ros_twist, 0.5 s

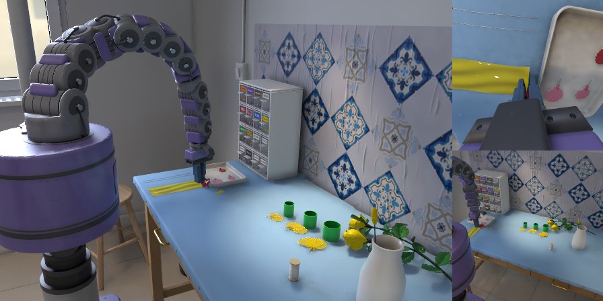R 505 178 19, 1 1 -100, 95 32 1, 11. Base. Camera 28 -1124 601, 39 86 -32, 91 -41 0

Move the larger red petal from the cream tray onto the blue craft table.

twist: {linear: {x: 0.000, y: 0.000, z: -0.021}, angular: {x: 0.00, y: 0.00, z: 0.00}}
gripper: {position: 0.011}
cmd_vel: {linear: {x: 0.000, y: 0.000}, angular: {z: 0.000}}
